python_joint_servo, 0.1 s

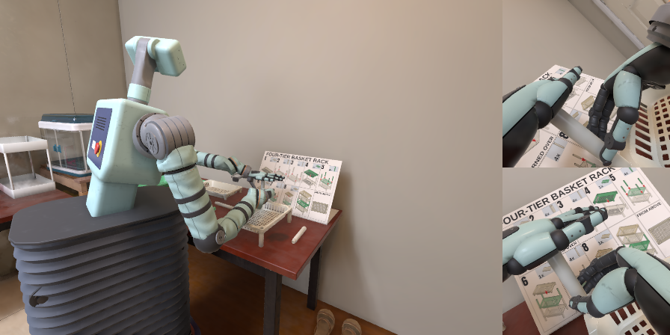R joints 26 12 -14 95 34 -30 73, 604 -64 723, 38 87 -31, 92 -40 0, 12, tips 12 25 105, 20 50 105, 5 49 105. L joints 69 29 -64 84 24 -33 57, 618 -80 739, 35 -34 -87, -62 61 -49, 24, tips 47 -87 62, 22 -118 84, 3 -129 86. Torso joints 132. Base. Camera -145 -852 1109, 63 74 -24, 76 -64 2
right.servo_j([0.451, 0.218, -0.244, 1.660, 0.602, -0.515, 1.275])
right.gripper.move(0.012)
right.move_thumb(0.012, 0.025, 0.105)
right.move_index(0.020, 0.050, 0.105)
right.move_middle(0.005, 0.049, 0.105)
left.servo_j([1.209, 0.499, -1.111, 1.467, 0.421, -0.571, 0.992])
left.gripper.move(0.024)
left.move_thumb(0.047, -0.087, 0.062)
left.move_index(0.022, -0.118, 0.084)
left.move_middle(0.003, -0.129, 0.086)
torso.move(0.132)
base.move(0.000, 0.000, 0.000)

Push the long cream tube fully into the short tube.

right.servo_j([0.458, 0.220, -0.242, 1.657, 0.605, -0.517, 1.277])
right.gripper.move(0.000)
right.move_thumb(0.014, 0.041, 0.100)
right.move_index(0.019, 0.044, 0.103)
right.move_middle(0.005, 0.044, 0.103)
left.servo_j([1.182, 0.478, -1.106, 1.425, 0.372, -0.528, 0.983])
left.move_thumb(0.048, -0.087, 0.063)
left.move_index(0.022, -0.120, 0.081)
torso.move(0.131)
